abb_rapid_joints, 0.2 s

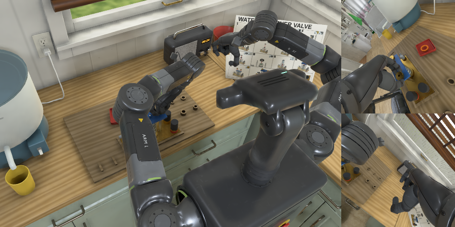R joints 98 67 -73 112 -98 80 -147, 458 -292 304, 0 1 -100, 98 21 0, 31, tips 16 15 107, 16 78 108, 6 44 74, -10 40 66, -21 39 60. L joints 98 -12 -105 61 -90 113 -27, 469 -37 152, -1 0 -100, -9 -100 0, 20, tips 16 -30 124, 23 -65 125, 6 -64 125, -10 -40 63, -21 -39 56. Torso joints 359. Base. Camera -178 337 994, 55 -36 -75, -50 -87 5
T_ROB_R: MoveAbsJ [98.3,67.3,-72.7,111.9,-98.0,80.5,-146.7], vmax, fine, tool0;
T_ROB_R: g_MoveTo 31.1;
T_ROB_R: Set_thumb [15.7,14.9,107.4];
T_ROB_R: Set_index [15.9,78.2,107.6];
T_ROB_R: Set_middle [6.0,43.8,74.2];
T_ROB_R: Set_ring [-9.9,40.3,65.9];
T_ROB_R: Set_little [-21.1,39.3,59.7];
T_ROB_L: MoveAbsJ [98.4,-11.7,-105.2,61.0,-90.1,113.0,-26.7], vmax, fine, tool0;
T_ROB_L: g_MoveTo 19.6;
T_ROB_L: Set_thumb [16.3,-30.0,123.9];
T_ROB_L: Set_index [23.4,-65.0,125.1];
T_ROB_L: Set_middle [6.1,-64.3,124.8];
T_ROB_L: Set_ring [-10.0,-39.9,63.1];
T_ROB_L: Set_little [-20.9,-39.1,56.2];
Set_torso [358.7];
Set_base [0.0,0.0,0.0];

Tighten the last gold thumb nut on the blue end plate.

T_ROB_R: MoveAbsJ [98.6,67.2,-72.6,111.6,-97.8,80.7,-146.8], vmax, fine, tool0;
T_ROB_R: g_MoveTo 30.8;
T_ROB_R: Set_thumb [15.5,15.6,107.4];
T_ROB_R: Set_index [15.6,77.6,107.6];
T_ROB_R: Set_middle [6.0,43.8,74.3];
T_ROB_R: Set_ring [-9.9,40.3,65.4];
T_ROB_R: Set_little [-20.8,39.3,59.8];
T_ROB_L: MoveAbsJ [98.2,-4.2,-101.2,79.0,-105.1,107.5,-44.2], vmax, fine, tool0;
T_ROB_L: g_MoveTo 4.6;
T_ROB_L: Set_thumb [16.3,-52.0,115.9];
T_ROB_L: Set_index [22.4,-53.2,121.1];
T_ROB_L: Set_middle [6.1,-54.3,120.8];
T_ROB_L: Set_ring [-10.1,-39.9,60.7];
T_ROB_L: Set_little [-20.0,-39.4,55.0];
Set_torso [356.2];
Set_base [0.0,0.1,0.0];
